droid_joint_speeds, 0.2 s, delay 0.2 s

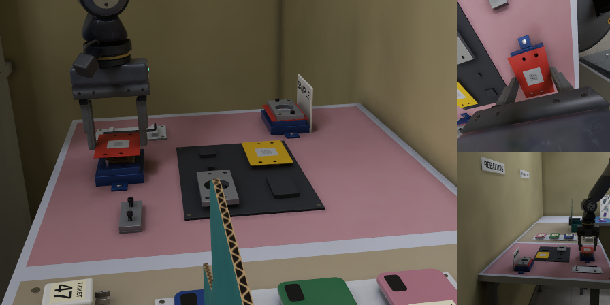R joints 5 33 113 0 34 -77, 397 -29 54, 1 0 -100, -95 31 -1, 67. Torso joints 495. Camera 204 -869 368, 38 85 -37, 91 -42 -2

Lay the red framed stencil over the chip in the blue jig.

[0.00, 0.08, 0.01, 0.00, -0.09, 0.00, 0.41, 0.000]
